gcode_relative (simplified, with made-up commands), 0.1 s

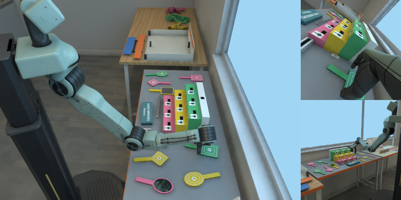R 650 -231 49, 3 3 -100, 62 78 5, 49, tips 20 6 149, 20 97 145, 8 52 89, -13 48 80. Base. Camera 108 -868 994, 29 72 -63, 93 -38 -1

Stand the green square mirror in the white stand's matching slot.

G91 G1 X0.0 Y1.9 Z-5.6 A-0.2 B0.1 C0.2 S36.9
M100 (thumb) 0.5 3.7 -6.5
M100 (index) 0.7 -3.7 -3.2
